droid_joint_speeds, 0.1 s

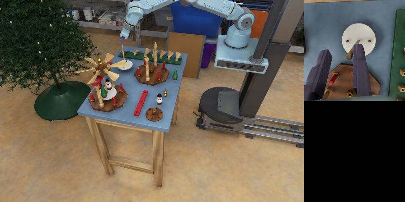R joints -20 62 32 45 -64 62 -158, 751 370 964, 49 11 -86, 20 -98 -1, 32. Torso joints 489. Base. Camera 261 1422 1580, 20 -68 -71, -96 -27 -2

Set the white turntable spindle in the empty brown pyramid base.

[0.01, 0.02, -0.03, 0.15, -0.02, -0.16, 0.18, 0.56, 0.000, 0.000, 0.000, 0.00]
